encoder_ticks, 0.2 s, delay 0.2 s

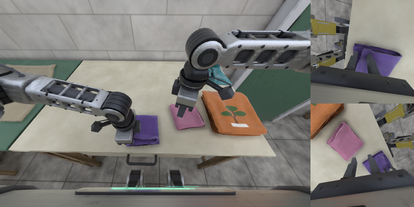R joints 93 36 -90 125 93 -90 19, 328 -95 931, 0 0 -100, -94 35 0, 34. L joints 80 36 -104 132 70 -81 9, 270 96 814, -1 0 -100, 100 0 -1, 28. Torso joints 370. Base. Head 0 52. Camera 115 0 1236, 62 0 -79, 0 -100 0
3110,2462,1022,3471,3109,1027,2268,34,2956,2452,864,3552,2850,1127,2152,28,370,0,0,2048,2049,2639

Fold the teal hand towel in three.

3110,2462,1022,3471,3109,1027,2268,34,2959,2452,868,3592,2851,1111,2188,32,370,0,0,2048,2049,2639
